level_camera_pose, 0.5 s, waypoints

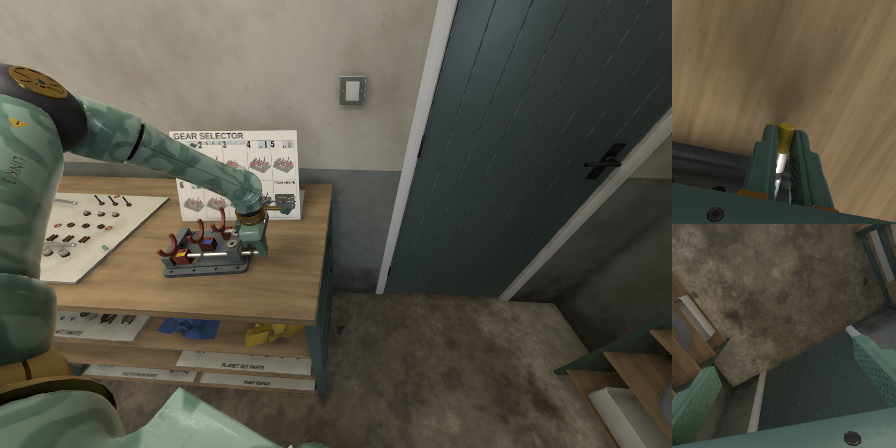R 509 45 210, 0 100 0, -93 0 36, 110. L -208 480 431, 0 100 0, 8 0 -100, 12. Base. Camera 526, 0 66 75, 100 0 0
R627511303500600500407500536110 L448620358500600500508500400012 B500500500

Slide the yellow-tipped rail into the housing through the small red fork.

L437620357500600499508499400000 B500499500
